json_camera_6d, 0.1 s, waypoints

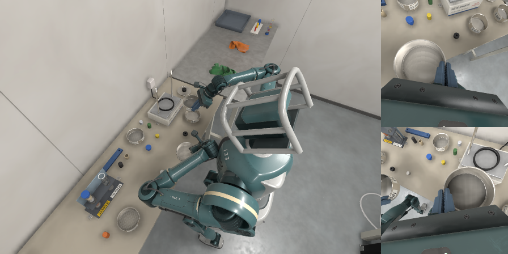R 17 -104 1116, -60 55 58, -17 -79 59, 3. L 25 105 1031, -31 7 95, 87 -38 31, 4. Base. Camera 1085, 4 -59 -81
{"right": {"position": [0.017, -0.104, 1.116], "rotation": [-0.781, -0.254, -0.570, -0.170, -0.792, 0.586], "gripper": 0.003}, "left": {"position": [0.025, 0.105, 1.031], "rotation": [-0.379, -0.923, -0.059, 0.873, -0.378, 0.309], "gripper": 0.004}, "base": [0.000, 0.000, 0.000]}

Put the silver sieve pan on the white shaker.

{"right": {"position": [0.017, -0.105, 1.116], "rotation": [-0.781, -0.254, -0.571, -0.170, -0.793, 0.585], "gripper": 0.000}, "left": {"position": [0.024, 0.105, 1.031], "rotation": [-0.380, -0.923, -0.057, 0.870, -0.378, 0.317], "gripper": 0.000}, "base": [0.009, -0.019, 0.000]}
